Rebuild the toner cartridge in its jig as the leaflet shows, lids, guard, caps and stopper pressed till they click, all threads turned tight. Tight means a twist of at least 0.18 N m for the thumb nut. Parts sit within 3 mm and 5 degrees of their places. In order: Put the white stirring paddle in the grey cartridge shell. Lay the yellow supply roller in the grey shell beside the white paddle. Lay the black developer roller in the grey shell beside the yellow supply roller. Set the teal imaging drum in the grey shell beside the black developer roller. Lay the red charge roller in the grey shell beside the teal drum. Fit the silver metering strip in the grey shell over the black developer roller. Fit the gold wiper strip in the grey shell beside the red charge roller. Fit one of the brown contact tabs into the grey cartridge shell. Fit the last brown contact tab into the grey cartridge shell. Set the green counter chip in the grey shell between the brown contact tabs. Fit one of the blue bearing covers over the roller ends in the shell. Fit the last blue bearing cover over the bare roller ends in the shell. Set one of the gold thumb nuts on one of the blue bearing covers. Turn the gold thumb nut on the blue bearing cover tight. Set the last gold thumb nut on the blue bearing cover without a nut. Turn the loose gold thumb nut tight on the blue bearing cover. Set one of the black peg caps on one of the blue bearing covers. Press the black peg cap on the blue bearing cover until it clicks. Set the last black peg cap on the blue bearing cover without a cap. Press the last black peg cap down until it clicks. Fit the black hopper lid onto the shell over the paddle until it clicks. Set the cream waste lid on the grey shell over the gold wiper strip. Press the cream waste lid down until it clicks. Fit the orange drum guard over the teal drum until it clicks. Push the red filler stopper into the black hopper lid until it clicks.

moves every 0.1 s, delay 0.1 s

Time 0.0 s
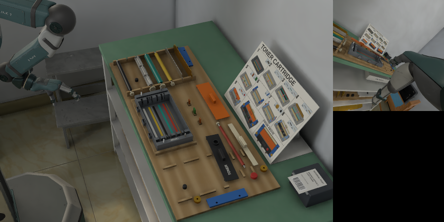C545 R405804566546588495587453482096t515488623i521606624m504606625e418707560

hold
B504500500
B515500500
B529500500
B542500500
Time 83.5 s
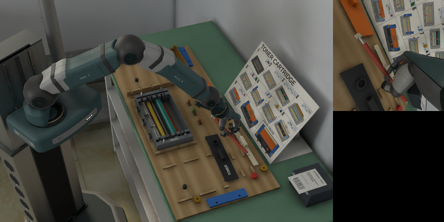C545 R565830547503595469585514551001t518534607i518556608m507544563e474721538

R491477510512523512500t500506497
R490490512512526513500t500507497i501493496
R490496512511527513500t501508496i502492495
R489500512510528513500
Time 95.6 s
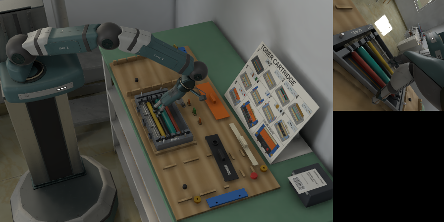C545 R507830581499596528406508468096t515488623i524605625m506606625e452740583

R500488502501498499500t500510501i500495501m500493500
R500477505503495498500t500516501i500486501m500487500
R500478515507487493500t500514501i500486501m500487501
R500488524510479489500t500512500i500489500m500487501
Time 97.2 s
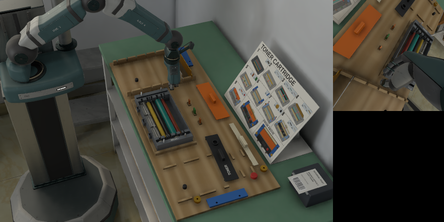C545 R508823620484580558515560422016t515530624i524561625m506562625e439711599

R502500529502471488500t501509498i499496499m500496499
R502500530501471488500t500500501i500501500m500500501
R501500530500472487500t500497501
R501500530500472487500m500502501
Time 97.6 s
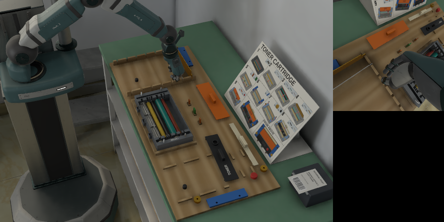C545 R509823631475582552552557436009t516536623i523559625m506560625e436710604

R501500530499472487500
R501500531498472487500
R500500531497473486500
R500500531497473486500
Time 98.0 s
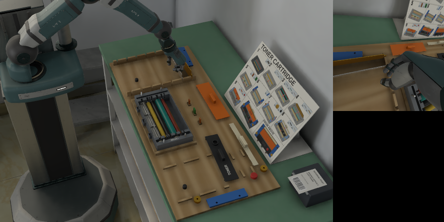C545 R510823645472589537586540468016t515531624i524562625m506562626e434709609

R500500531496473485500
R499500532496473485500
R499500532495474484500
R499500530495475484500
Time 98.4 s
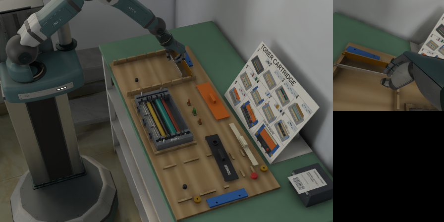C545 R510824658481596521598518505016t515531624i524562625m506562626e432709615

R498500527495478486500
R498500524495482488500
R499500514497489492500
R499500506
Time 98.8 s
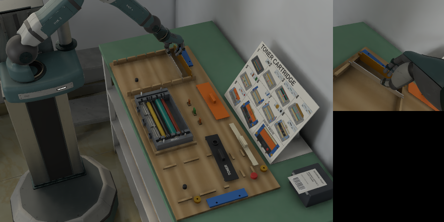C545 R510824668496599510594501534016t515531624i524562625m506562626e431710619

R499500501
hold
hold
hold
R502513498500501502500
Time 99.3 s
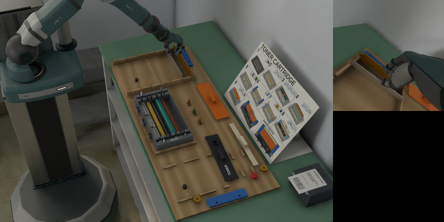C545 R510824669497599509594500535016t515531624i524562625m506562626e431710620

R503525497499501503500
R503525498
R501517499t500505500i500496500m500494499
R499511499
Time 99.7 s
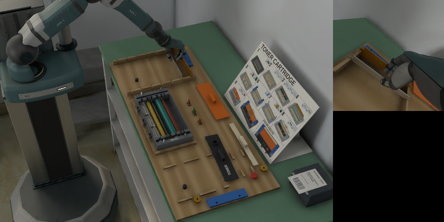C545 R511832668494599508594503534016t515531624i524562625m506562626e434716621

R499508499t500505500i500496500m500495500
R500505500t500504500i500496500m500496500
Rt500504500i500496500m500496500
Rt500504500i500495500m500495500
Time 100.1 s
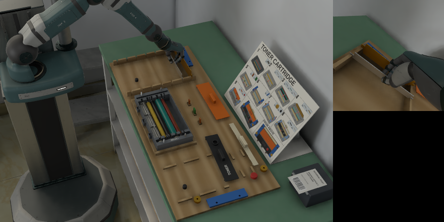C545 R511836668494599508594503534003t516537624i524557625m506555625e435718622

Rt499504500i500495500
Rt500501500i500499500m500499500
Rt501516493i498494497m499493495
Rt504531484i496487493m499486491
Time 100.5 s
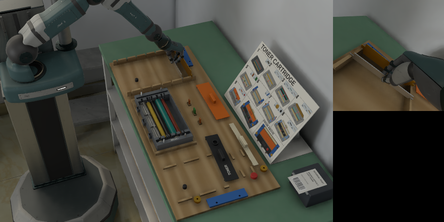C545 R511836668494599508594502534000t515539625i524553626m506553626e435718622

Rt506540476i495482490m498481487
Rt506537477
hold
hold
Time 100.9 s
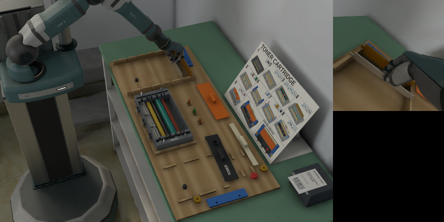C545 R511836668494599508594502534000t516542623i526552624m506552625e435718622

R500494499t505536478
R499488499
R496483498
R490480495500500500500
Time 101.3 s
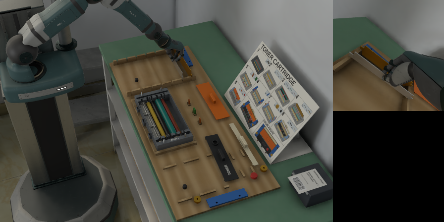C545 R511833667494599509594502534000t516542623i526552624m507552625e434717621

R477482487501500498500
R464488479501500497500
R457493474501500497500
R456496474501500497500
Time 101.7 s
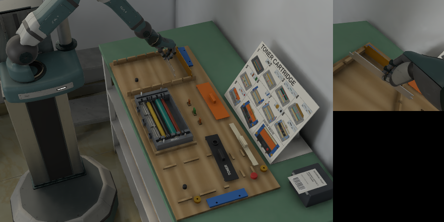C545 R500826661498599510594499534000t516542623i526552624m507552625e428706618

R456497474501500497500
R456497474501500497500
R458497475501500497500
R462497477501500498500
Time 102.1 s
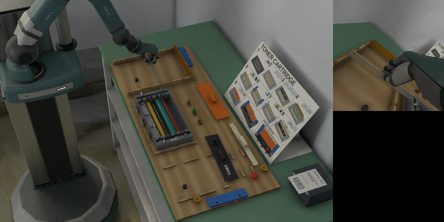C545 R481824649503599512594493534000t516542623i526552624m507552625e420696613

R471498482501500499500
R480499488500500499500
R490500494
R496500498500500500500
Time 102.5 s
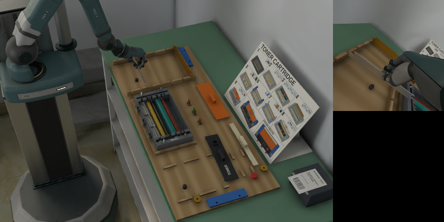C545 R470823643506599513594490534000t516542623i526552624m507552625e416691610

R499500500
hold
Ri493482490
B506500500
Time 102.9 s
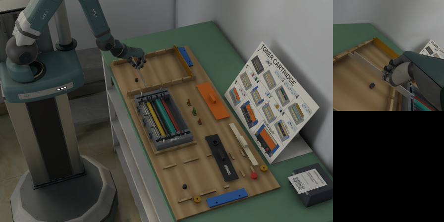C545 R469824642506599513594490534000t516542623i526552624m507552625e415691610

B517500500
B530500500
B541500499
B551500499
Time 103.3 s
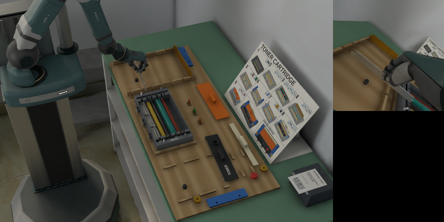C545 R472824634506599513594490534000t516542623i524553625m506552624e418691604

B558500499
B563500499
B565500499
B564500499
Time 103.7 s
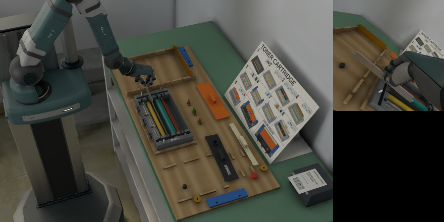C545 R481824610506599513594490533000t516542623i524553625m506552624e426691581

B561500499
B556500499
B548500500
B538500500
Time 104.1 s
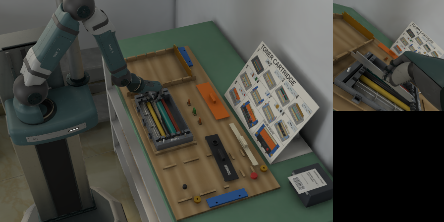C545 R490824586506599513594490533000t516542623i524553625m506552624e435691556

B527500500
B515500500
hold
hold
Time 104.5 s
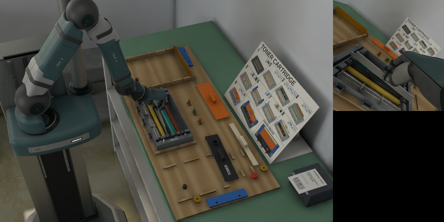C545 R494824576506599513594490533000t516542623i524553625m506552624e439691545

hold
hold
hold
hold
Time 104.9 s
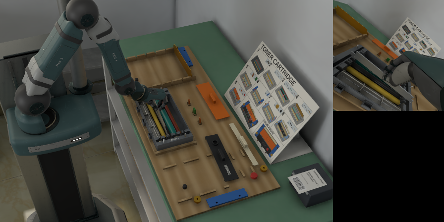C545 R494824576506599513594490533000t516542623i524553625m506552624e439691544

hold
hold
R497500507500498500500
R495500514500496500500
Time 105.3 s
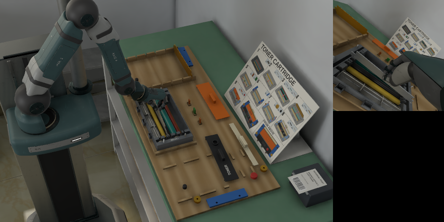C545 R494824577506599513594490533000t516542623i524553625m506552624e439691545

R495501516500495500500
R495501513500496500500
R497500508t504535479m498481488
hold
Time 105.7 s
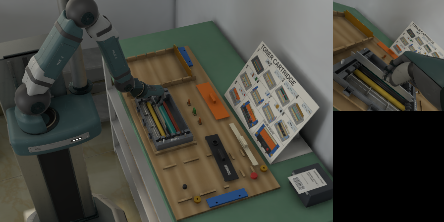C545 R492824582506599512592490538000t516542623i524553625m506552624e439692547

hold
hold
B501500500
B508500500
B518500500
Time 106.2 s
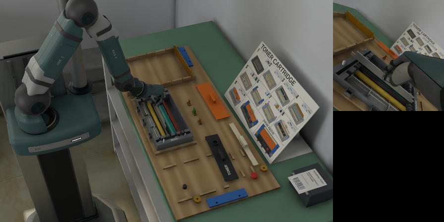C545 R491824583505599513592490539000t516542623i524553625m506552624e439692548

B523500500
B516500499
R499500501
hold
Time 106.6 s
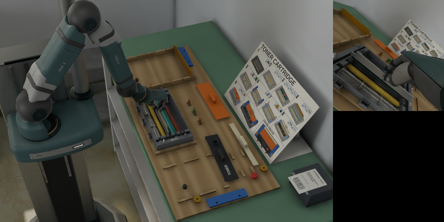C545 R494824576505599513592490539000t516542623i524553625m506552624e441692540

hold
hold
hold
hold
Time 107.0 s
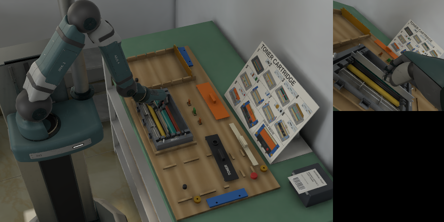C545 R494824576505599513592490539000t516542623i524553625m506552624e441692540

hold
hold
R500504500
R500507501
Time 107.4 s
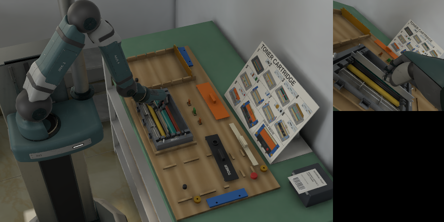C545 R494824576505599513592490539000t516542623i524553625m506552624e441692540

R501507501
R500506500
hold
hold
